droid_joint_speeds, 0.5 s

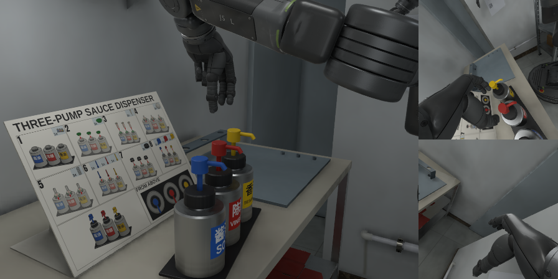R joints -55 145 54 48 138 -65 -31, 628 -315 371, 0 0 -100, 83 56 0, 96, tips 15 -12 123, 21 106 124, 4 106 125, -13 107 122, -28 104 102. L joints 86 131 -69 101 132 -93 -62, 126 551 291, -2 -4 -100, -76 65 -1, 59, tips 15 -10 125, 23 -84 125, 6 -84 126, -10 -41 66, -21 -39 59. Torso joints 332. Base. Camera -547 831 421, 90 -35 -27, -36 -93 0

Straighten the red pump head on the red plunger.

[0.00, 0.00, 0.00, 0.00, 0.00, 0.00, 0.00, 0.00, 0.000, 0.000, 0.000, 0.000, 0.000, 0.000, 0.000, 0.000, 0.000, 0.000, 0.000, 0.000, 0.000, 0.000, 0.000, 0.00, 0.00, 0.01, 0.00, 0.00, -0.01, 0.00, 0.38, 0.000, 0.000, 0.000, 0.000, 0.000, 0.000, 0.000, 0.000, 0.000, 0.000, 0.000, 0.000, 0.000, 0.000, 0.000, 0.000, 0.000, 0.000, 0.000]
